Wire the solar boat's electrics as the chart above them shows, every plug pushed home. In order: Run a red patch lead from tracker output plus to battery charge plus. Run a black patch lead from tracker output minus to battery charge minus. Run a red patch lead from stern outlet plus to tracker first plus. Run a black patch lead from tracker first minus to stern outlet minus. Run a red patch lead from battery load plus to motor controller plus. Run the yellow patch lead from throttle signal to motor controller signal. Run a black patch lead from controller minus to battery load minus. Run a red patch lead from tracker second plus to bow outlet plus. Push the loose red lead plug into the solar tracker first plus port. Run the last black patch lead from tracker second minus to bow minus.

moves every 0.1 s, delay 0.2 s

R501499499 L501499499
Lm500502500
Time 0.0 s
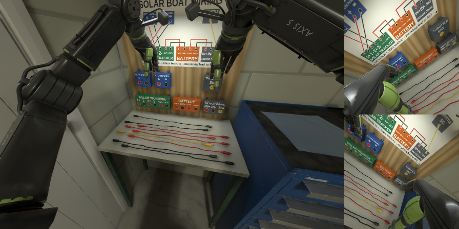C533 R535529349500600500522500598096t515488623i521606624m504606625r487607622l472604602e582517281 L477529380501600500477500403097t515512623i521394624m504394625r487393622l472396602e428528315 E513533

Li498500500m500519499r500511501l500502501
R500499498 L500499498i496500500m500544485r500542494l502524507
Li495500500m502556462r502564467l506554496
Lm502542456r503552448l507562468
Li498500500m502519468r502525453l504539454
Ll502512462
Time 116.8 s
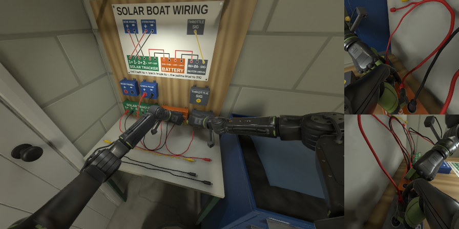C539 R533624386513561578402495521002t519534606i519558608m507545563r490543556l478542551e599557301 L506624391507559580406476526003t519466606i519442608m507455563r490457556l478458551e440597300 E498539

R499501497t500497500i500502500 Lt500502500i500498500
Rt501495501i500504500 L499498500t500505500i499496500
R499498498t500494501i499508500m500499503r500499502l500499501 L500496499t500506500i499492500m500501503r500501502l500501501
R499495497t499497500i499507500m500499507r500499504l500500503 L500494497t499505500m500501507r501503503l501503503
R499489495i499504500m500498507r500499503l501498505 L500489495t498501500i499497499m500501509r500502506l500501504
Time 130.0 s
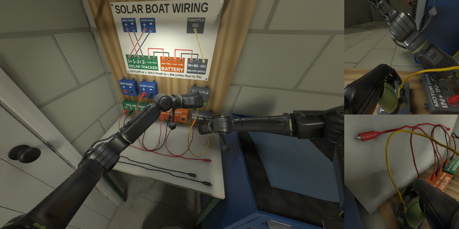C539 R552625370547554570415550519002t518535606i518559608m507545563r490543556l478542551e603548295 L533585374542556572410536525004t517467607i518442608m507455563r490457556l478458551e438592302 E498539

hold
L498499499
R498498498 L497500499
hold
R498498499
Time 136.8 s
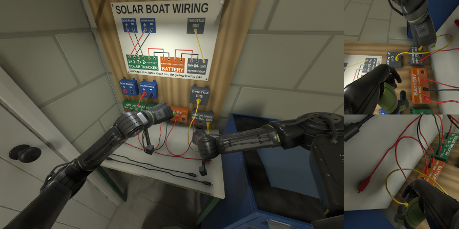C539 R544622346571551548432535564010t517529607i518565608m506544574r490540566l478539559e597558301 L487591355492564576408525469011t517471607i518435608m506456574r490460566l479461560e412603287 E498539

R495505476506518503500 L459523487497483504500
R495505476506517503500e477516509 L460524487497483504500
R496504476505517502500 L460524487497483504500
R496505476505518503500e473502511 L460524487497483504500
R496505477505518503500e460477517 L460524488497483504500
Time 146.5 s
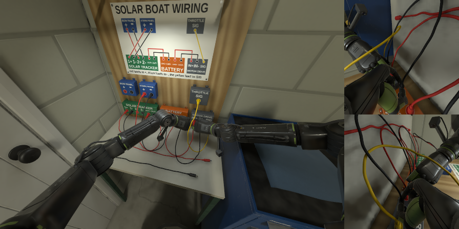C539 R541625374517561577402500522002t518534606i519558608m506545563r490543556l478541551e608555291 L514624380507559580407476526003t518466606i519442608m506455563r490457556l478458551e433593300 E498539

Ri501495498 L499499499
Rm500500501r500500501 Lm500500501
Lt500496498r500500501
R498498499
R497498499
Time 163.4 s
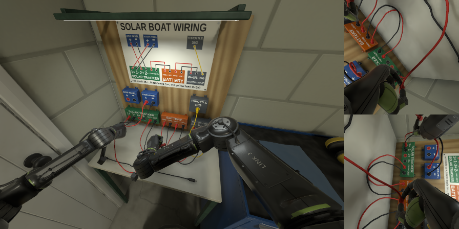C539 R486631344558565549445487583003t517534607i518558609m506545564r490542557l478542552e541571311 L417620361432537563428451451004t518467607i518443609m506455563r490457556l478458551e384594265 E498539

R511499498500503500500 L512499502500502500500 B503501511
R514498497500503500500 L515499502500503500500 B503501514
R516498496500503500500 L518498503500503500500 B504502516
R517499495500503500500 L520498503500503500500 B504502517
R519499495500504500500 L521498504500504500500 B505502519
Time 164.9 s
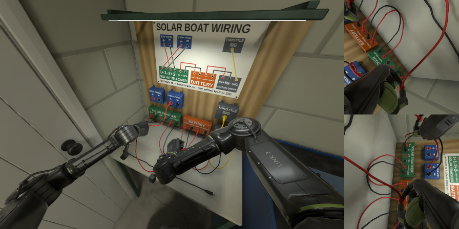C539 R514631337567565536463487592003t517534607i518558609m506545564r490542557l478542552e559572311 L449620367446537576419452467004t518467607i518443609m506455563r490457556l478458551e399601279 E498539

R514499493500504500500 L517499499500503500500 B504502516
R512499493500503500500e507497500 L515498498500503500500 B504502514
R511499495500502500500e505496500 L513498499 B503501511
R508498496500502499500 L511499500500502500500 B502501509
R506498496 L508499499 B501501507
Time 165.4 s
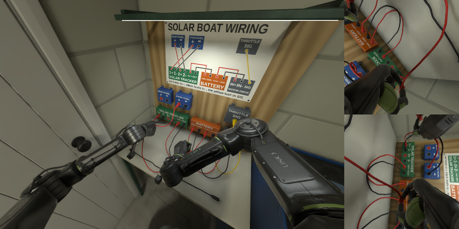C539 R521631333569565532469487594003t517534607i518558609m506545564r490542557l478542552e564572311 L459620368451537579417451472004t518467607i518443609m506455563r490457556l478458551e404602282 E498539

R504499497500501500500 L505498498
hold
hold
hold
hold
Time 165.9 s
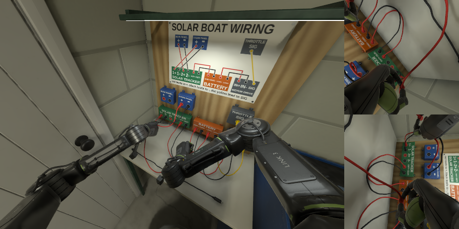C539 R523631332570565530470488595003t517534607i518558609m506545564r490542557l478542552e565572311 L461620368452537579417451473004t518467607i518443609m506455563r490457556l478458551e406602283 E498539

R493497488500499500500e479479506 L502496503500503503500
R487496476500498500500e461464509 L504492508499507506500
R481494470500497499500t501505498i501495497e452467505 L505489512498510507500
R478494471500496499500t501506497i501494496e453476500 L506488514498511509500t500495497i501508496
R479497486499494499500t501507497i501493496m500500499r500501499l500500499e470488498 L507487515498512510500t500494497
R481501505499492499500t501506497i501494497e492501499 L508487516498512510500t500493496i502509495
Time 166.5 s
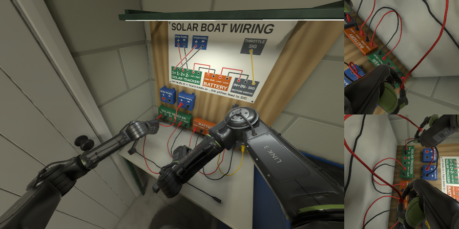C539 R518630324569564532467488594003t517534607i518558609m506545564r490542557l478542552e551561314 L463618371457535583419445482004t518467607i518443609m506455563r490457556l478458551e406599286 E498539

R482504525499490499500t501505498i501495498e506507500 L509486517498512510500t500492496i502510494
R483507538498488498500e510501501 L509487516497513510500i502509495m500500499
R483506543499486498500t501506497i501494497e512501501 L507486516497513510500i502510494
R483506543499486499500t501507497i501493496e519509501 L506487515498512510500t501491495i502511493r500500499
R483506543499486499500t501508496e522517500 L507485515498512510500t501490495i502512493
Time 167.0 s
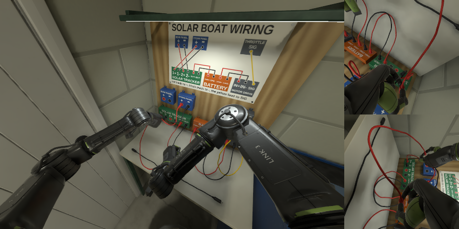C539 R507632331565563542452491587003t518534607i518558608m506545563r490543556l478542551e546560313 L467611381471532590429430502004t518467607i518443609m506455563r490457556l478458551e409589294 E498539

R484507543499486499500t501509496i502492496e520523498 L508486515498512510500t501493496i502509495
R484507544500486499500t501510495i502491495e516524497 L508486516498512510500t500495497i501507496
R484506544500486499500e510519497 L508487516498512509500m500500501
R484506544499486498500 L509489517498510508500r500500501
R484506544499486499500 L510490518499507507500
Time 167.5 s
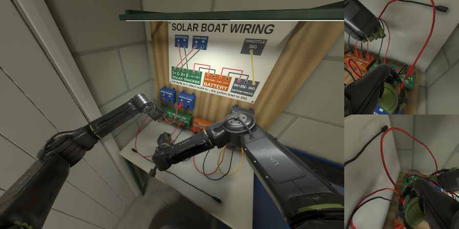C539 R496635355555562556432495573003t518534607i519558608m506545563r490543556l478542551e554569313 L471604390487531594446418519004t518467607i518443609m506455562r490457556l478458551e415579301 E498539

R483506544500486499500 L512494520499505504500
R483505541500487499500e484502499 L513497521
R487504533500489499500 L511497517
R491501523500492500500 L508498511500500501500t500494497i502508496
R496500510 L504498504t500495497i501507496
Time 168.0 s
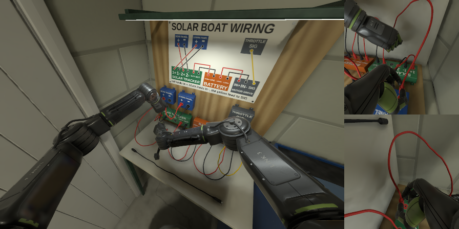C539 R487639380543561567416500554003t518534606i519558608m506545563r490543556l478542551e550572312 L478600402495533594458414528004t518467607i518443609m506455563r490457557l478458551e427572306 E498539

R500499502500498501500
Rt501508496i501492496
Rt500505497i500494497
Rt500504498i500495498
Rt500505498
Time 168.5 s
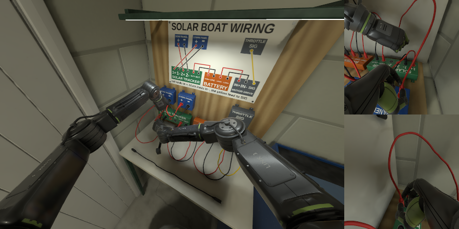C539 R484640386538561570412500548003t518534606i519558608m506545563r490543556l478542551e547572311 L480600405495533594458413528004t518467607i518443609m506455563r490457557l478458551e432571308 E498539

Rm500500501r499499500l501500501
L500499498
hold
R500498499
hold
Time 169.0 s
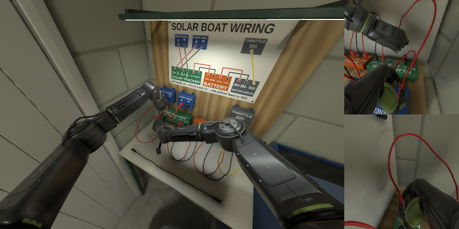C539 R484640386538561570412500548003t518533607i518558609m506545564r490542556l478542552e547572311 L479600405495533594458413528004t518467607i518443609m506455563r490457557l478458551e432571308 E498539

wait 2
R494497487
R487495475
R481494465e492497500
R477493458e490499499
R474492455501500500500i501495497e492512496
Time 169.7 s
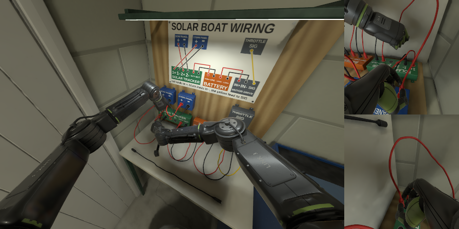C539 R481640381538561570412500548003t518533607i518558609m506545564r489542557l478542552e547572311 L479600405495533594458413528004t518467607i518443609m506455563r490457557l478458551e431571307 E498539

R475493456501500501500t500506497i501494497e493523494
R481494464t500507496i501493496m500500499r500501500e495525493
R488495476501500501500t501508496l500500499e496519494
R499498497501500502500r500501499e502511497 L501498499
R511501517502500503500t500505498i501495498e510504500
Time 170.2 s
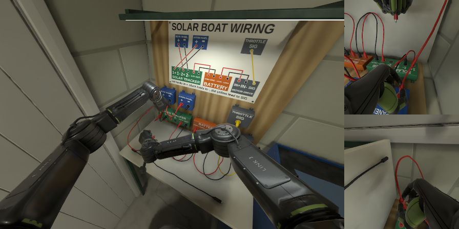C539 R468636360537561570412498547003t518534606i518558608m506545564r489543557l478542552e544579310 L479601405495533594458413528004t518467607i518443609m506455563r490457557l478458551e432571308 E498539

R520503533502500503500
R525503541502500503500l500500501
R526503543502500504500i501495497m500500501r500500501
R525504542502500504500t501506497i501494496
R524503540502500503500t501507497i501493496m501500500l501500500e507499500
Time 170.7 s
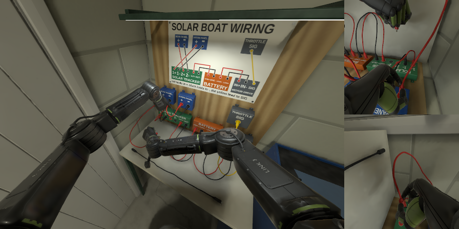C539 R474637370534560572412493548003t517534607i518558609m506545563r490543556l478542551e549582309 L479600405495533594458413528004t518467607i518443609m506455563r490457557l478458551e432571308 E498539

R523502538502500503500t501508496m500500499r500500499e503499500
R521500534t501509496i502492496e500499500
R518500528t501510495i502491495
R513498521
R509498513
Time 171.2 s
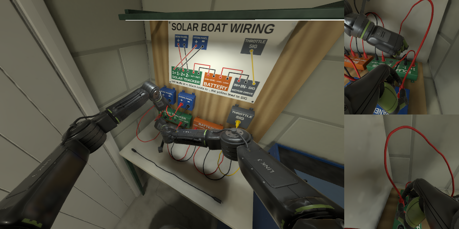C539 R487640392531560574413487548003t518534606i518558608m507545563r490543556l478542551e553582309 L479601405495533594458413528004t518467607i518443609m506455563r490457557l478458551e432571308 E498539

R505498506
Rt501509496i501492495
R501499499500500501500t501508497i501492496
Rt500505498i500495497
hold
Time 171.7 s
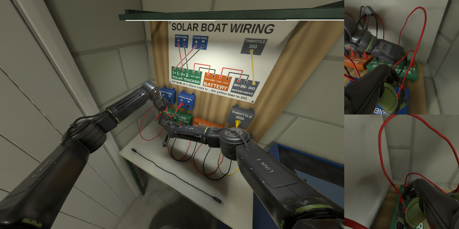C539 R490639400531560574413487547003t518534606i519558608m506545563r490543556l478542551e552581309 L479601405495533594458413528004t518467607i518443609m506455563r490457557l478458551e432571308 E498539

R501499499m500500501
Rr500500501
hold
hold
R503498501 L502499501
R505498504 L505498504
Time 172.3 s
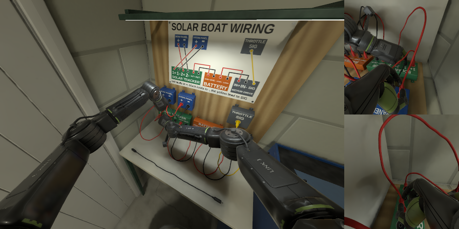C539 R491639399530560574413486547003t518534607i518558608m506545563r490543557l478542551e553582309 L479601405495533594458413528004t518467607i518443609m506455563r490457557l478458551e432571308 E498539

R506498506 L506498505
R504499505 L505499504
R502499503t500506497i501494497r500500499 L503499503
R502499503t500507497i501493497 L502499502
R501499502t501507497m500500499 L502499501
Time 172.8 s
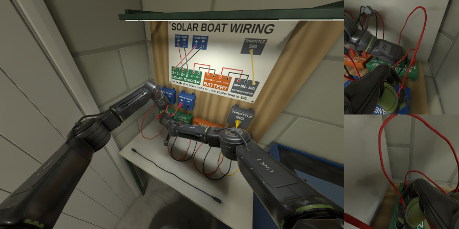C539 R492639402530560574413486547003t518534607i518558608m506545564r490543557l478542551e552582309 L481601407495533594458413528004t518467607i518443609m506455563r490457557l478458551e435570308 E498539

R501499501t500505498i501495498 L503499501t500494497i502508496
R502498501i501494497 L503499501t500493496i502509495r500500499
R503498502t500507497i501493496 L504498501t500492496i502510495
Rt501508497i502492496 Lt500491495i502511494m500500499
R502498501t501509496 Lt500490495i502512494
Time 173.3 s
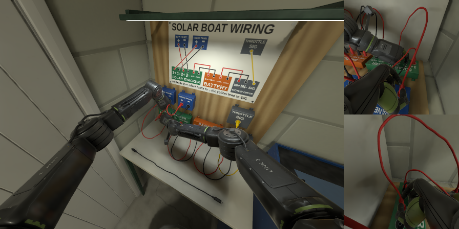C539 R493639403530560574413486547003t518534606i518558608m506545563r490543556l478542551e551582309 L482601409495533594458414528004t519467607i519443609m506455563r490457557l478458551e438569309 E498539

Rt501510495i502490495 Lt499489495
R502498500 Li500512493
hold
hold
hold
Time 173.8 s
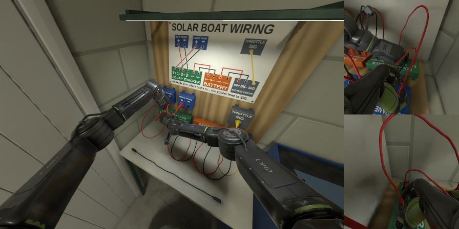C539 R493639404530560574413486547003t518534607i519558608m506545563r490543556l478542551e551582310 L482600409495532594458413528003t519467607i522444609m506455562r490457556l478458551e438569309 E498539

hold
R503498500t500513493i502488493 L504500500t500487493i499513491m500500501
R504498501t502520488i504482488m500500501 Lt501480488i500519486
R506497502t503524485i505478485 L506499501t502476485i502523482
R508497504i505478484 L507498502t502476484
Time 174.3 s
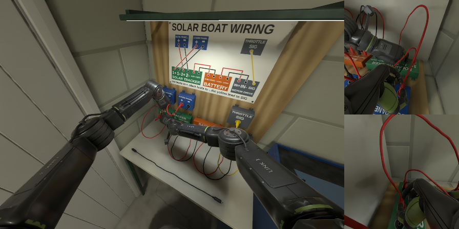C539 R493639404530560574413486547003t518534607i518558608m506545563r490543556l478542551e552582310 L482601409495533594458414528003t519467607i520443609m506455563r490457556l478458551e439569309 E498539

R510497506t502524484 L508498503i505524482
R512498508m500500499 L508498506m500500499
R513499510 L509498507
R514499512 L509498508
R515499513 L509498508
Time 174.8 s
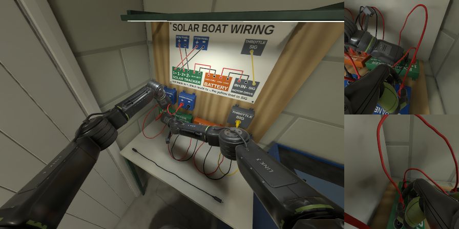C539 R494638405529561574412486546002t520534607i519558608m506545563r490543556l478542551e553581311 L484601411495533594458414528003t521467607i519443609m506455563r490457556l478458551e442569310 E498539

R513499511 L508499507
hold
hold
hold
hold
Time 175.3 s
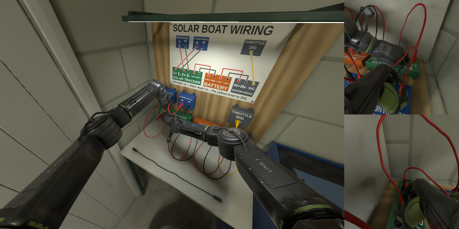C539 R495638408529561574412486546002t521534606i519558608m506545563r490543556l478542551e552582311 L485601413494533594458414528003t522467607i519443609m506455562r490457556l478458551e447567311 E498539

R507500505 L503499503t500476484
R501501500501502499500t499520488i503482488m500500502r500499501l500500501 L499499499t499480488i504519486m500501502r500500501l500501501
R500501499t498508496i501494495m500499507r500500503l501498503 L499499499t497491496i501506494m500502507r500501504l500500503
R502500499t497497500i499505499m500500508r500498508l501497505 L501499499t496502500i499494499m500501507r500502508l501502507
Rt497494501i499507500m500500506r500499505l501498506 L504498498t496505501i499491499m500501507r500502507l501501504
Rt497493502i499507501m500501504l500499505 L506498496t496506501i499491500m500500503
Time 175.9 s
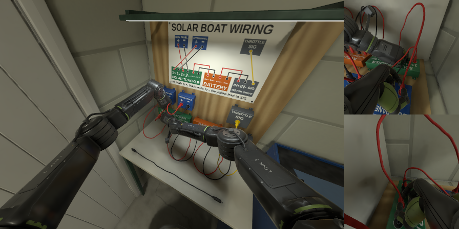C539 R494639406530560574413486547002t521534607i519558608m506545565r490542558l478541552e550582310 L483601411495533594458413528003t522467607i518443609m506456565r490458557l478459552e441568310 E498539

R500496498t499496500i499506501m500500502r500500502 L507495492i499495500m500500502r500500502l500500502
R498493497i499506501m500500502 L506492488t500501499i500499500m500500503r500500502
R497489495r500500502l500500501 L501491485t500499499
R497486493t500501500m500499502e504489503 L494491484
R495489486i499500500r500499501e506490503 L489492481r500500501
